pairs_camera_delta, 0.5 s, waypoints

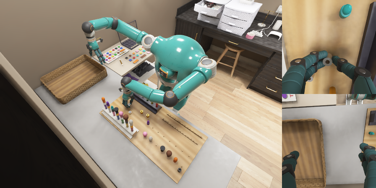R -332 -270 1140, 2 64 77, 74 51 -44, 126, tips 0 -75 146, 12 74 147, -12 74 147. L -88 77 1145, 2 65 76, 67 -57 47, 9, tips 0 14 145, 12 -11 147, -12 -14 147. Base. Camera 955, -2 -64 -76

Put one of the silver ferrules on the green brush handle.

R: position x=+0 y=+0 z=+0 rotation rx=+0.5 ry=+0.5 rz=-0.5 index index_x=+0 index_y=+0 index_z=+0 middle middle_x=+0 middle_y=+0 middle_z=+0 | L: position x=+39 y=-50 z=-49 rotation rx=-0.1 ry=+5.3 rz=+7.1 grip=-9 thumb thumb_x=+0 thumb_y=-5 thumb_z=-2 index index_x=+0 index_y=+4 index_z=-1 middle middle_x=+0 middle_y=+5 middle_z=-2 | base forward=-1 left=+0 turn_left=+0.0
